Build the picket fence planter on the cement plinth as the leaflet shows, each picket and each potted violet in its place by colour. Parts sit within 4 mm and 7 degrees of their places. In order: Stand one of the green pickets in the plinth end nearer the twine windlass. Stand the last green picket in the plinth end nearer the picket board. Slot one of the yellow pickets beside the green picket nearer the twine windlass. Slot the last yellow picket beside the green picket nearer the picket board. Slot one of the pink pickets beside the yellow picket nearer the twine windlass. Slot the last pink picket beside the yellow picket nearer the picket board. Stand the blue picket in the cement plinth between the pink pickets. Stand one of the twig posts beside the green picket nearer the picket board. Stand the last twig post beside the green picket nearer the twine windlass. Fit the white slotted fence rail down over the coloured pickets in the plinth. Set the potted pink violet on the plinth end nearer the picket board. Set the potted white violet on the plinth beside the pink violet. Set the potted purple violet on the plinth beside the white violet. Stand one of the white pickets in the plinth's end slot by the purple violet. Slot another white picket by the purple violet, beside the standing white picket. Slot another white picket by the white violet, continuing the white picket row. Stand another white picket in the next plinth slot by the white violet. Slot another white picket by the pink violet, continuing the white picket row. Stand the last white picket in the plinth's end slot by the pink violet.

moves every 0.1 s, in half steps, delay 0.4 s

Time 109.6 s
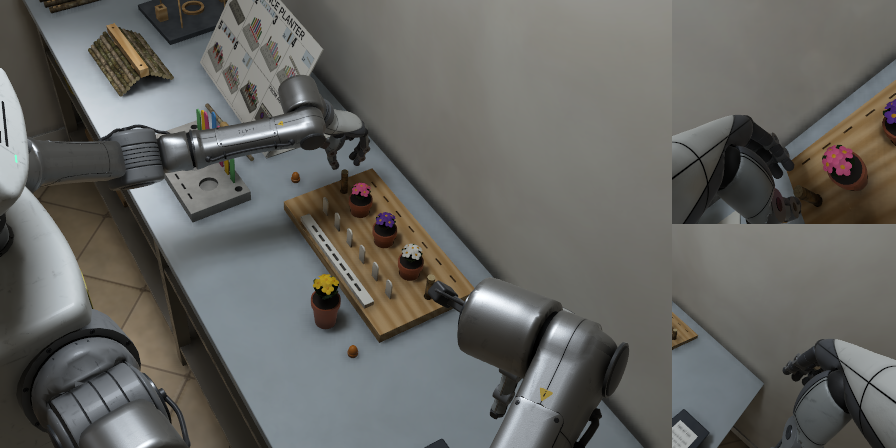C547 R560707383500600500579500562104t509490633i525612635m507613635r489613631e506680291 L509805579496600506414499450032t515473634i526425636m506425636r489456572e410756523

hold
L496512502
L498530503
L499540502
L497536500
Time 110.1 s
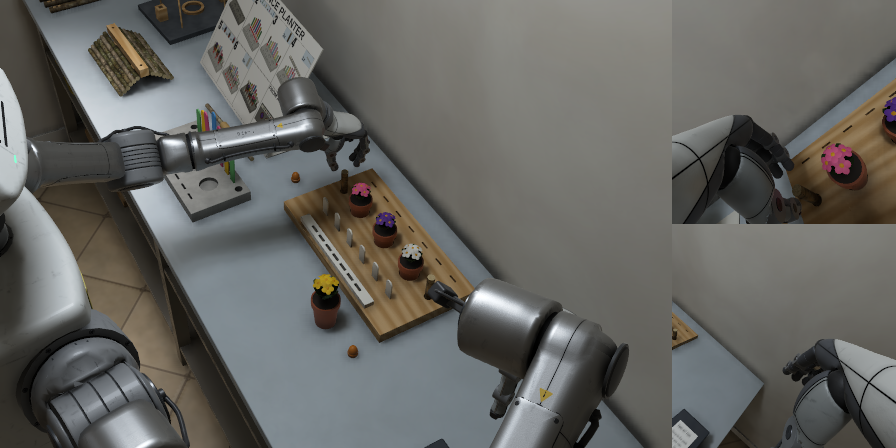C547 R560707383499600500579500562104t509490633i525612635m507613635r489613631e506680291 L509805579496600506414500450032t515474634i526425636m506425636r489456572e410756523

L496522499
L496508499
hold
hold
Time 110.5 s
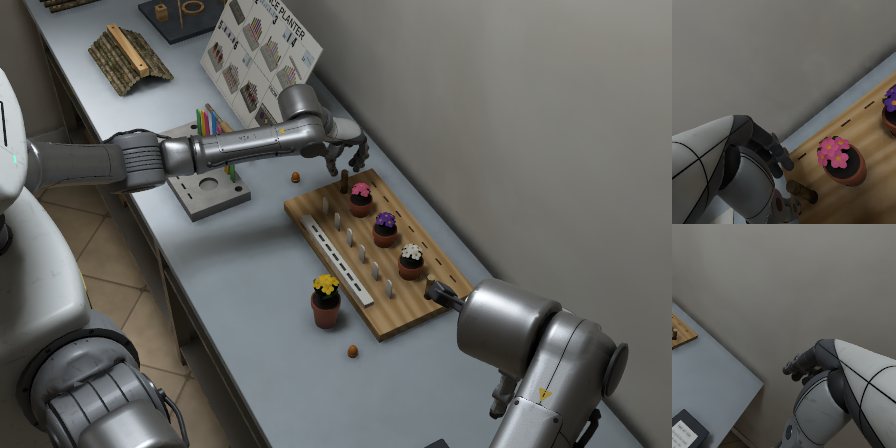C547 R560707383500600500579500562104t509490633i525612635m507613635r489613631e506680291 L509811580496600506414500450032t515474634i526425636m506425636r489456572e411757522

L497498500
hold
Lt500497500i500503500m500503500
Lt501494500i500506500m500505500
